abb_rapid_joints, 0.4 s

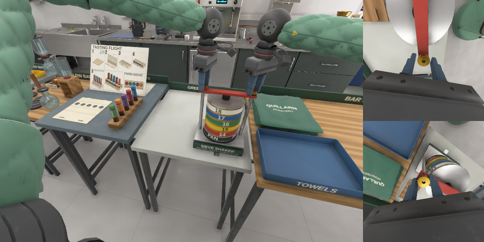R joints 103 27 -89 100 -78 94 -160, 748 9 278, 0 0 -100, -80 60 0, 30. L joints 133 41 -127 110 118 -75 139, 716 195 277, 0 0 -100, -99 11 0, 38. Torso joints 541. Camera 143 37 553, 72 32 -61, 41 -91 0
T_ROB_R: MoveAbsJ [103.0,27.2,-89.0,99.6,-78.2,94.5,-160.1], vmax, fine, tool0;
T_ROB_R: g_MoveTo 30.3;
T_ROB_L: MoveAbsJ [132.9,40.8,-127.2,110.2,117.7,-74.7,138.7], vmax, fine, tool0;
T_ROB_L: g_MoveTo 37.8;
Set_torso [541.5];

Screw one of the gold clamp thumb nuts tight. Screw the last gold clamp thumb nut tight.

T_ROB_R: MoveAbsJ [104.7,27.2,-91.4,99.5,-76.6,92.6,-122.3], vmax, fine, tool0;
T_ROB_R: g_MoveTo 19.9;
T_ROB_L: MoveAbsJ [133.4,40.6,-127.9,110.4,117.7,-74.0,143.5], vmax, fine, tool0;
T_ROB_L: g_MoveTo 19.8;
Set_torso [542.7];
